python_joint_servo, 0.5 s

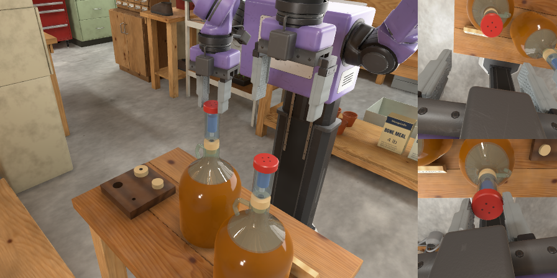R joints 125 4 67 78 99 97 -156, 483 50 389, 0 0 -100, 18 -98 0, 42. L joints 152 28 31 83 -5 -102 55, 530 253 479, 0 0 -100, 0 -100 0, 94. Torso joints 760. Base. Camera 952 490 692, -62 -59 -52, -70 71 2
right.servo_j([2.178, 0.068, 1.176, 1.361, 1.725, 1.699, -2.722])
right.gripper.move(0.042)
left.servo_j([2.656, 0.492, 0.540, 1.456, -0.093, -1.779, 0.962])
left.gripper.move(0.094)
torso.move(0.760)
base.move(0.000, 0.000, 0.000)

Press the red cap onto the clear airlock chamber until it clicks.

right.servo_j([2.180, 0.063, 1.154, 1.371, 1.748, 1.668, -2.712])
right.gripper.move(0.032)
left.servo_j([2.656, 0.492, 0.540, 1.457, -0.094, -1.777, 0.962])
